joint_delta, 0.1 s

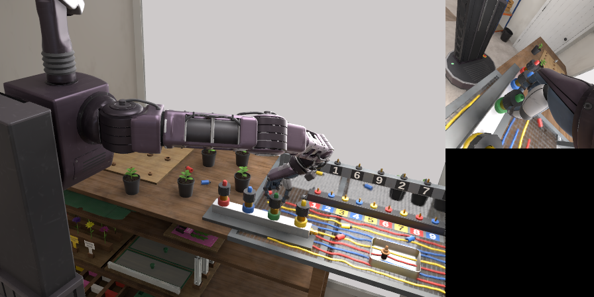R joints 89 57 -123 55 145 -81 -123, 455 -371 116, 0 0 -100, -27 96 0, 21, tips 13 16 104, 12 61 105, 5 38 54, -9 36 48, -19 35 44. Torso joints 761. Base. Camera -481 -747 773, 76 46 -45, 54 -84 5

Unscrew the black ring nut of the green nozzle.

R500502501502501503506502t500498500i500502500m500500499r500500500l501499500 B500500500
